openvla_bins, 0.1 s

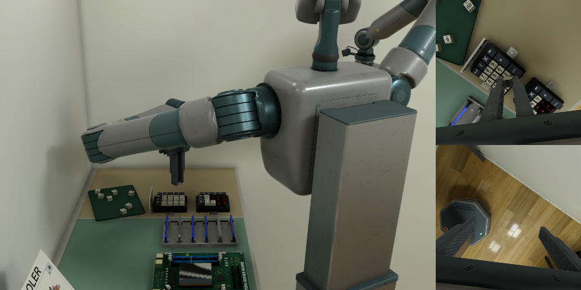R 505 -127 1830, -2 93 38, 89 -16 43, 128. L -142 124 1780, -2 93 38, 64 -28 72, 18. Base. Camera 889, 2 -93 -38

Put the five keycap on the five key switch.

128 128 128 128 128 128 255 146 132 128 128 103 118 30 128 128 128
